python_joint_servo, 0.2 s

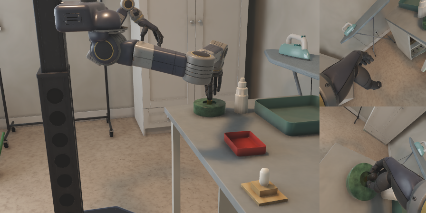R joints 25 80 -87 79 95 -57 -27, 514 16 884, 0 -1 -100, 24 97 -1, 26, tips 15 26 124, 21 67 125, 4 68 125, -12 64 122, -27 66 109. L joints -90 -66 143 109 76 -109 0, 347 447 1048, 0 0 -100, -100 0 0, 73, tips 15 -3 124, 21 -91 125, 4 -91 125, -12 -92 122, -28 -93 108. Torso joints 519. Base. Camera -3 -1386 1312, 20 93 -31, 98 -21 -2
right.servo_j([0.429, 1.390, -1.520, 1.379, 1.652, -1.000, -0.464])
right.gripper.move(0.026)
right.move_thumb(0.015, 0.026, 0.124)
right.move_index(0.021, 0.067, 0.125)
right.move_middle(0.004, 0.068, 0.125)
right.move_ring(-0.012, 0.064, 0.122)
right.move_little(-0.027, 0.066, 0.109)
left.servo_j([-1.565, -1.160, 2.503, 1.901, 1.334, -1.897, -0.008])
left.gripper.move(0.073)
left.move_thumb(0.015, -0.003, 0.124)
left.move_index(0.021, -0.091, 0.125)
left.move_middle(0.004, -0.091, 0.125)
left.move_ring(-0.012, -0.092, 0.122)
left.move_little(-0.028, -0.093, 0.108)
torso.move(0.519)
base.move(0.000, 0.000, 0.000)

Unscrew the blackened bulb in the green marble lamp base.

right.servo_j([0.459, 1.443, -1.607, 1.531, 1.377, -0.890, 0.110])
right.gripper.move(0.027)
right.move_thumb(0.015, 0.025, 0.125)
right.move_ring(-0.012, 0.069, 0.122)
right.move_little(-0.027, 0.071, 0.109)
left.servo_j([-1.565, -1.161, 2.503, 1.900, 1.334, -1.897, -0.007])
left.gripper.move(0.074)
left.move_index(0.021, -0.092, 0.125)
left.move_little(-0.028, -0.094, 0.107)
